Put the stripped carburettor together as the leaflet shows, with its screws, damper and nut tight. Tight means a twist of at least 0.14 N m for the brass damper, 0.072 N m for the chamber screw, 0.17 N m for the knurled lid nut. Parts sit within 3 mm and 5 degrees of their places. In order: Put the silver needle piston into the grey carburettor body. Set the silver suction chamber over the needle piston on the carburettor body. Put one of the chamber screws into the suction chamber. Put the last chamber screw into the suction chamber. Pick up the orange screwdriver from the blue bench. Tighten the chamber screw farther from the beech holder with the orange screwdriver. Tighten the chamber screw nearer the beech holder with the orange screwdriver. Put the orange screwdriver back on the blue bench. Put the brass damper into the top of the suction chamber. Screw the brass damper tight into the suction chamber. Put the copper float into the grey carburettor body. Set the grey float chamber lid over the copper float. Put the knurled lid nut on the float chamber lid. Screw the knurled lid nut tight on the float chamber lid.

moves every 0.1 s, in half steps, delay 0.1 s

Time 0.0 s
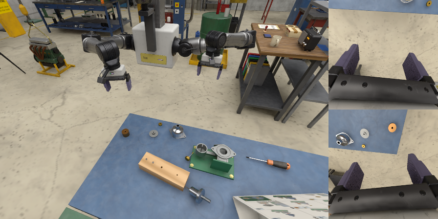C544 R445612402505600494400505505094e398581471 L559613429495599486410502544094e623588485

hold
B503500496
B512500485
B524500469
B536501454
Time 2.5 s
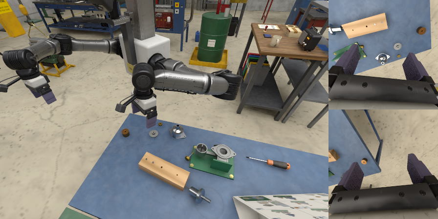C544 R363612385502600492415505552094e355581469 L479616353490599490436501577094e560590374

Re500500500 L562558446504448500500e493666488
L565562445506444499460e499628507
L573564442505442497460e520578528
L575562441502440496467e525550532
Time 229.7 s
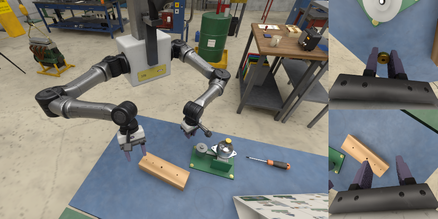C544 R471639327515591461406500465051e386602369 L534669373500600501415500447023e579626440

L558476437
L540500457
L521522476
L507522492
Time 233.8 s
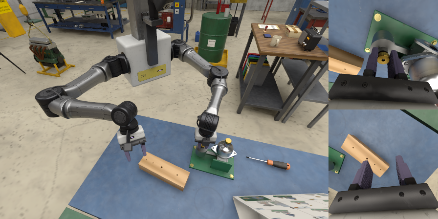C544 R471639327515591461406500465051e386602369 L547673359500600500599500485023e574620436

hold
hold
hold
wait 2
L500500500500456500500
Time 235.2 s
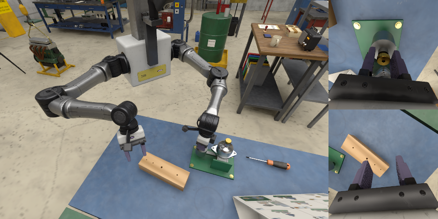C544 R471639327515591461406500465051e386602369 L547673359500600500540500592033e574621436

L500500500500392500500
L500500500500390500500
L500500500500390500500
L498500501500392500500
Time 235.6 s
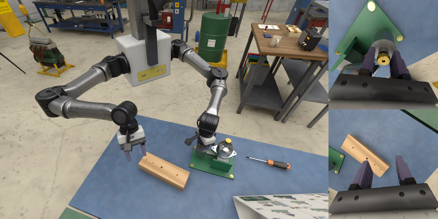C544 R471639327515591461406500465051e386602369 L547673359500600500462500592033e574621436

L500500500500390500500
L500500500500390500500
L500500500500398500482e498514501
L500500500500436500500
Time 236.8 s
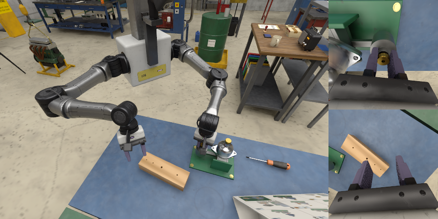C544 R471639327515591461406500465051e386602369 L547673359500600500418500557023e574623436

L500500500500610500500
L500500500500610500500
L500500500500608500500
L500500500500610500500
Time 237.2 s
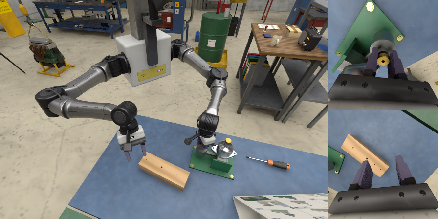C544 R471639327515591461406500465051e386602369 L547673359500600500484500599023e574622436

L499500498501610502500
L499500498501610502500
L499500498500610500500
L499500498500610500500
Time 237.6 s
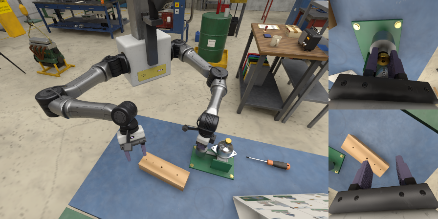C544 R471639327515591461406500465051e386602369 L547673359500600500560500580023e574621436

L499500498500610500500
L499500498500608500500
L499500498501602502510
L499500498501566502500
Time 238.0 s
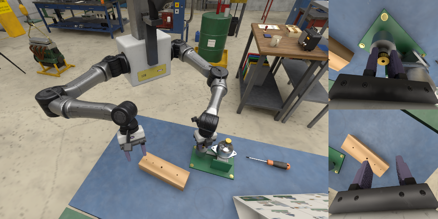C544 R471639327515591461406500465051e386602369 L547673359500600500599500512023e574620436

L499500498500526500500
hold
hold
hold
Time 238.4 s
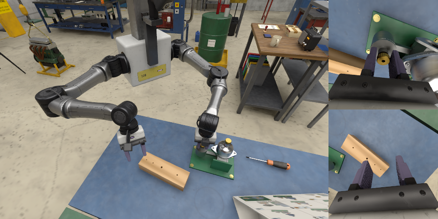C544 R471639327515591461406500465051e386602369 L547673359500600500598500482033e574620435

hold
hold
hold
L500500500500454500500
L500500500500410500500
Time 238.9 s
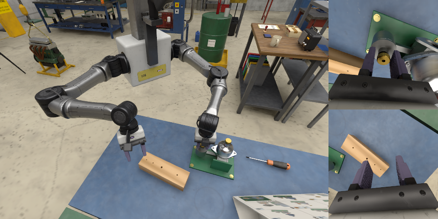C544 R471639327515591461406500465051e386602369 L547673359500600500599500486033e574620435

L500500500500392500500
L500500500500392500500
L500500500500390500500
L500500500499390498500
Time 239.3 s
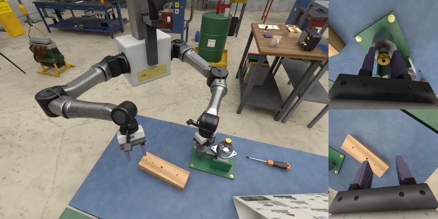C544 R471639327515591461406500465051e386602369 L547673359500600500580500560033e574620436

L500500500499390498500
L500500500500390500500
L501500502500392500500
L500502500500392500500
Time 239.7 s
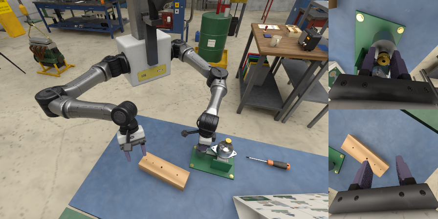C544 R471639327515591461406500465051e386602369 L547673359500600500512500599033e574621436

L500502500500390500500
L500500500500390500500
L500498500500392500500
L500498500500392500500
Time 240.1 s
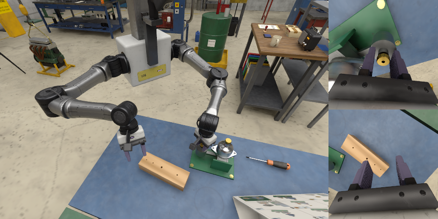C544 R471639327515591461406500465051e386602369 L547674359500600500436500577033e574622436

L500500500500390500500
L500500500500398500482
L500500500500434500500
hold
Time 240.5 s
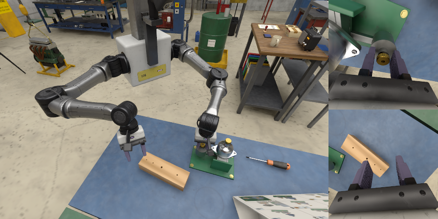C544 R471639327515591461406500465051e386602369 L547673359500600500401500513033e574623436

hold
L500500500500508500500
L500500500500546500500
L500500500500586500500
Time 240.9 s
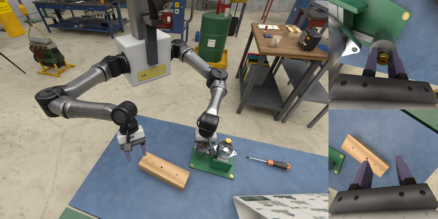C544 R471639327515591461406500465051e386602369 L547673359500600500401500514024e574623436

L500500500500606500500
L500500500500608500500
L500500500500610500500
L500500500500610500500
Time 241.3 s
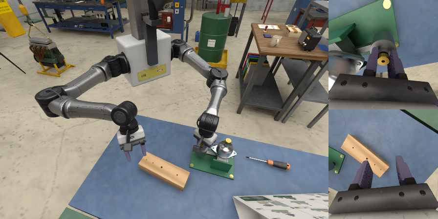C544 R471639327515591461406500465051e386602369 L547674359500600500438500579023e574622436

L500500500500610500500
L500502500500610500500
L500502500500608500500
L500502500500608500500
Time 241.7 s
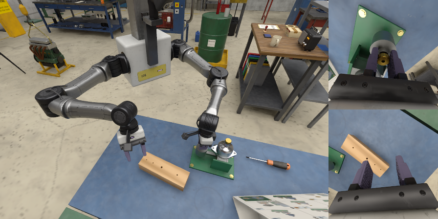C544 R471639327515591461406500465051e386602369 L547674359500600500515500599023e574621436

L500502500501610502500
L499502498501610502500
L499502498500610500500
L499502498498610501500
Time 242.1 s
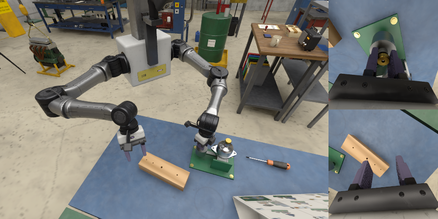C544 R471639327515591461406500465051e386602369 L547674359500600500581500558023e574620436

L499502498498610501500
L499502498500602500510
L499502498500564500500
L499502498500526500500
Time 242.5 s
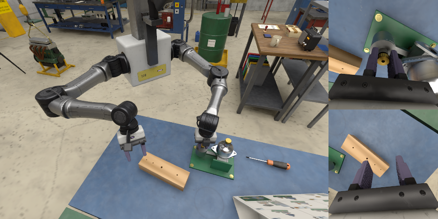C544 R471639327515591461406500465051e386602369 L547674359500600500599500487023e574619436

hold
L500498500
hold
hold
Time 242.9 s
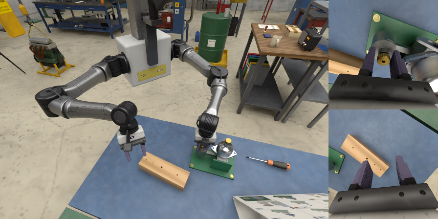C544 R471639327515591461406500465051e386602369 L547674359500600500598500482033e574620435

hold
hold
L500500500500454500500
L500500500500410500500
L500500500500392500500
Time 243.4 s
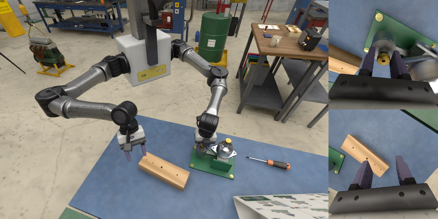C544 R471639327515591461406500465051e386602369 L547674359500600500600500504033e574619436

L500500500500390500500
L500500500500390500500
L500502500500390500500e500510500
L500502500500392500500
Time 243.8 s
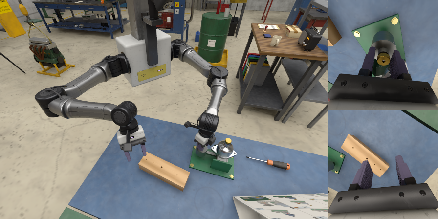C544 R471639327515591461406500465051e386602369 L547674359500600500566500575033e574620436

L500500500500392500500
L500498500499390498500
L500500500502390499500
L500502500500390500500
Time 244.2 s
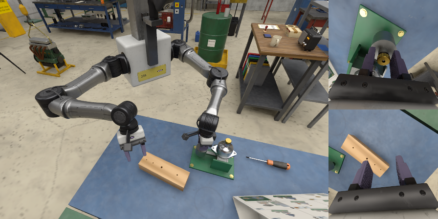C544 R471639327515591461406500465051e386602369 L547674359500600500492500600033e574621436

L500500500500390500500
L500500500500392500500
L500500500500392500500
L500500500499390498500
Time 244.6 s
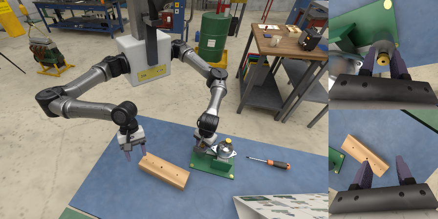C544 R471639327515591461406500465051e386602369 L547674359500600500423500564033e574622436

L500500500500396500482
L500500500500436500500
L500500500500476500500
hold
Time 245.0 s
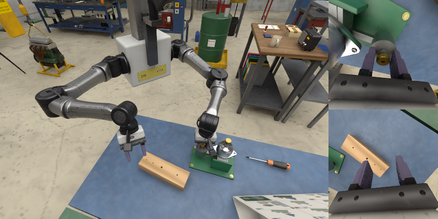C544 R471639327515591461406500465051e386602369 L547674359500600500400500510033e574623436

L500500500500508500500
L500500500500546500500
L500500500500586500500
L500500500500606500500
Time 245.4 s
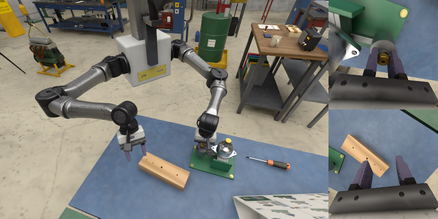C544 R471639327515591461406500465051e386602369 L547674359500600500405500531023e574623436

L500500500500608500500
L500500500500610500500
L500500500500610500500
L500500500500610500500
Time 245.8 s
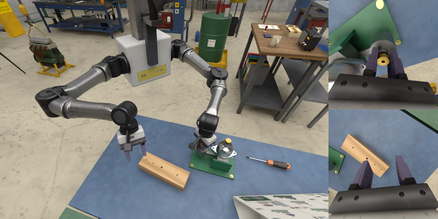C544 R471639327515591461406500465051e386602369 L547674359500600500456500590023e574622436

L500500500500608500500
L500500500500608500500
L500500500500610500500
L500500500500610500500
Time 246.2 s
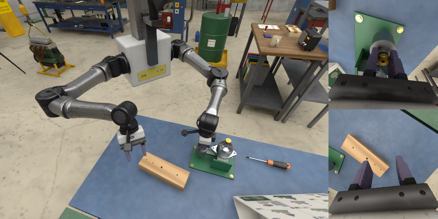C544 R471639327515591461406500465051e386602369 L547674359500600500534500594023e574621436

L501500497501610502500
L501500497501610502500
L501500497500610500500
L501500497500608500500
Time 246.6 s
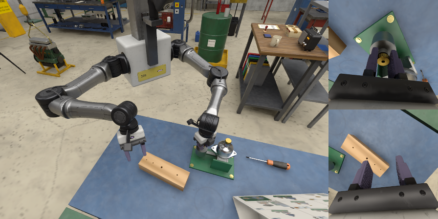C544 R471639327515591461406500465051e386602369 L547674359500600500592500540023e574620436

L499500498498602501510
L499500498498566501500
L499500498500526500500
hold
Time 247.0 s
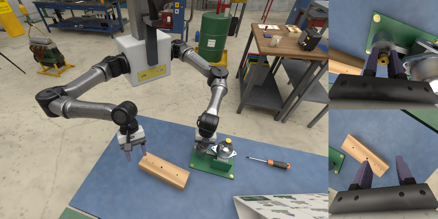C544 R471639327515591461406500465051e386602369 L547674359500600500598500482023e574620436

hold
hold
hold
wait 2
L500500500500456500500
